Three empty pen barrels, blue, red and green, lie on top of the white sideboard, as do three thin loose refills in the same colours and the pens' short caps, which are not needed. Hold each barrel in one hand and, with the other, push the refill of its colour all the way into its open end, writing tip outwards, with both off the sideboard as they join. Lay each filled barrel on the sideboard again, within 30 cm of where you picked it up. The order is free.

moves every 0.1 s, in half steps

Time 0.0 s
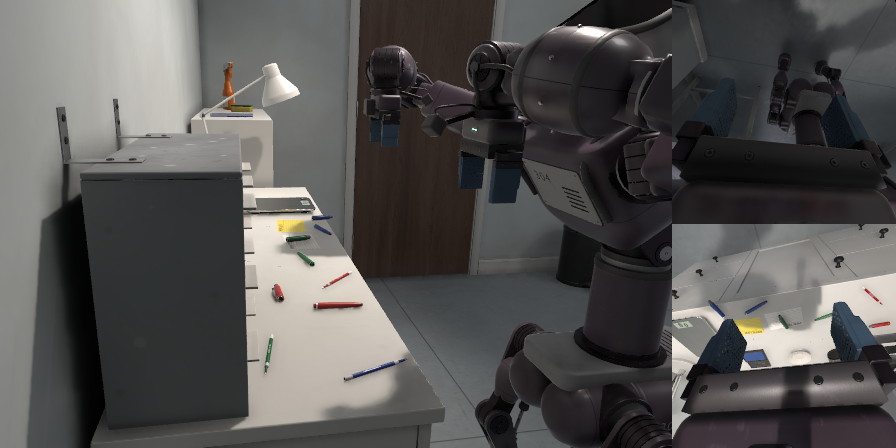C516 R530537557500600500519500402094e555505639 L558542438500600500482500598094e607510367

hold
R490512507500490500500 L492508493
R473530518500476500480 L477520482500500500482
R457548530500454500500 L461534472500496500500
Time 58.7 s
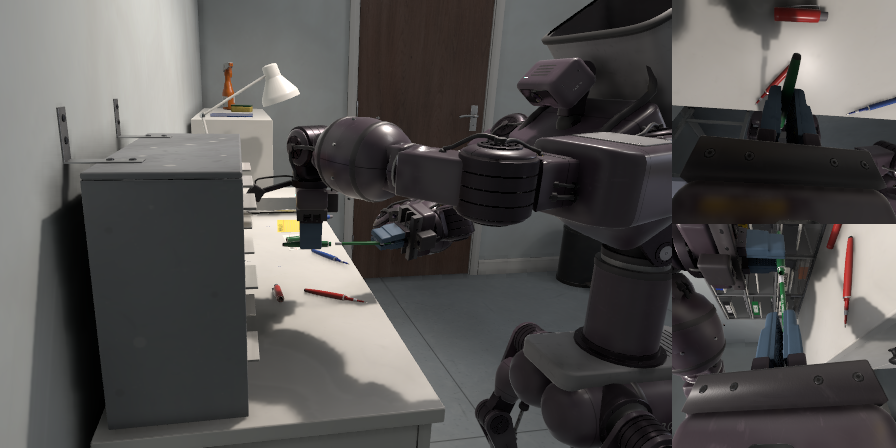C516 R521572476411510455498597526005e543594577 L490576471499600500491500600010e552532410

hold
R501502502
hold
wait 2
R496500498
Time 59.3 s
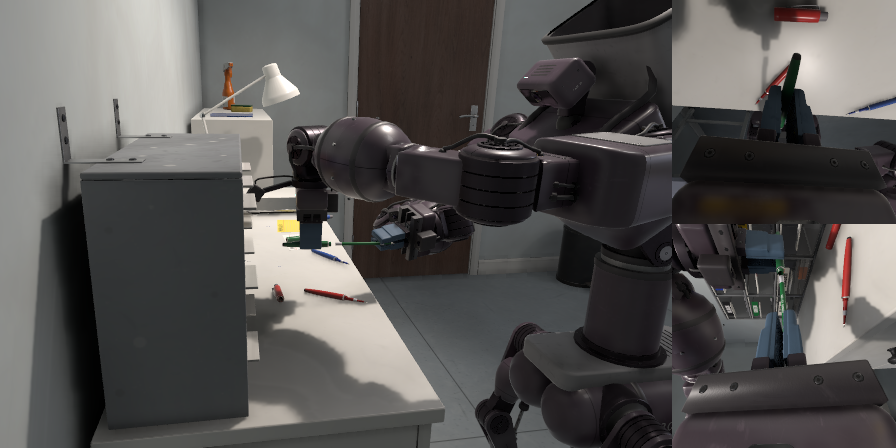C516 R521573476411510455498597526005e543594577 L490576471499600500491500600010e552532410

R492500496
R490500497
R490500500
R490500500
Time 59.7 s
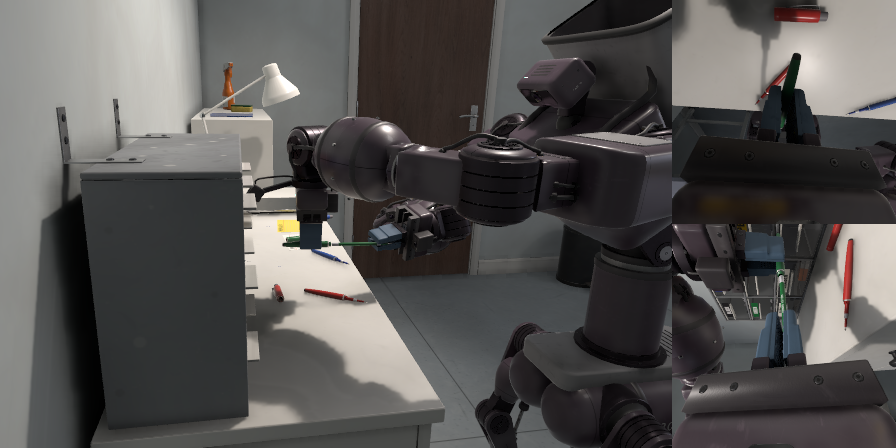C516 R520573476411510455498597526005e543594577 L490576471499600500491500600010e552532410

R489500498
hold
hold
hold
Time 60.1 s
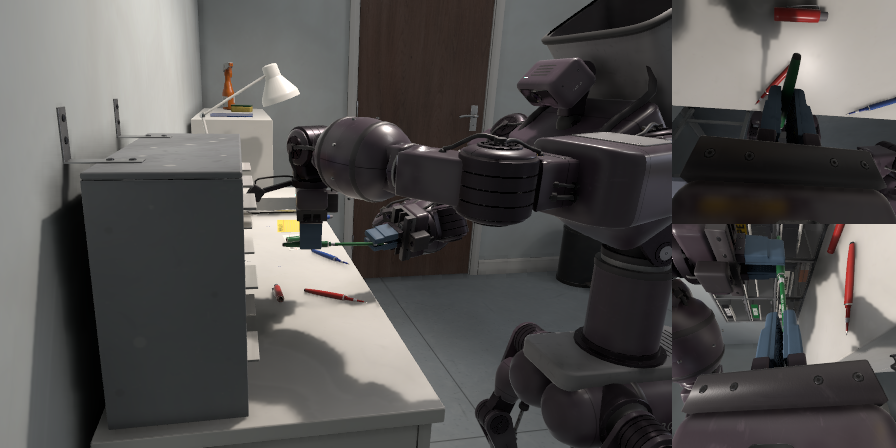C516 R518573475411510455498597526005e542593577 L490576471499600500491500600010e552532410

R482500499
R460500497e486484508
R445500497
R441500495
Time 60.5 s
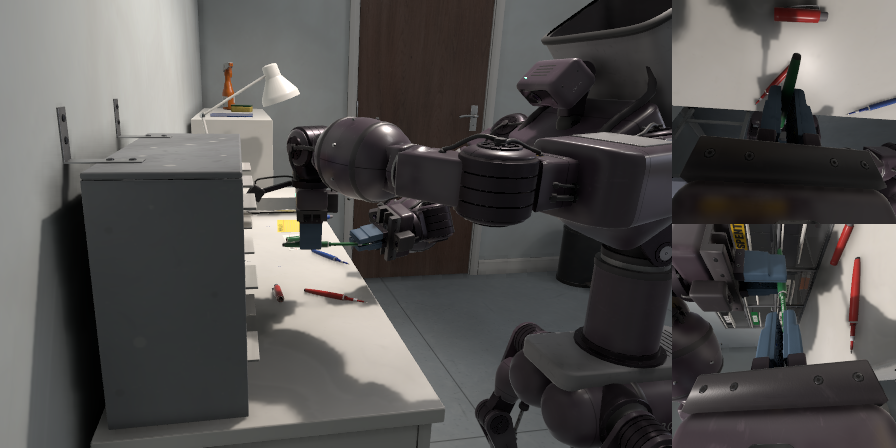C516 R509573475411510455498597526005e540591578 L490576471499600500491500600010e552532410

R451500495
R463500498
R474500499
R480500497
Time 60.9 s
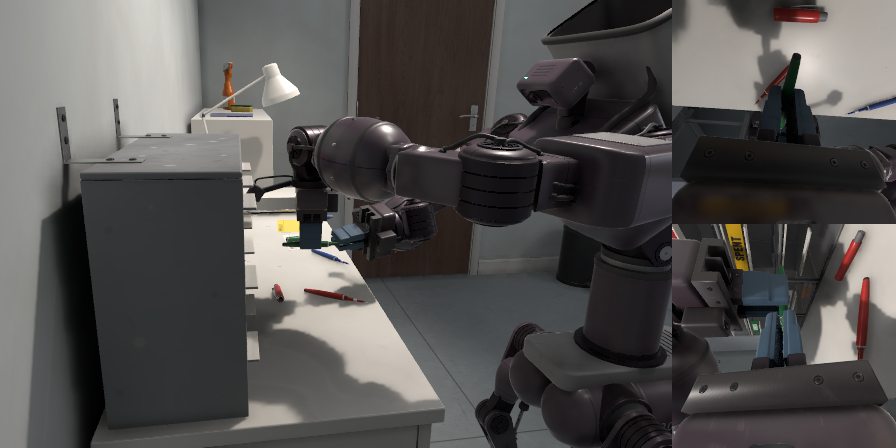C516 R502573474411510455498597526005e539588579 L490576472499600500491500600010e552532410

R489500498
hold
hold
R496500501500500500511
hold
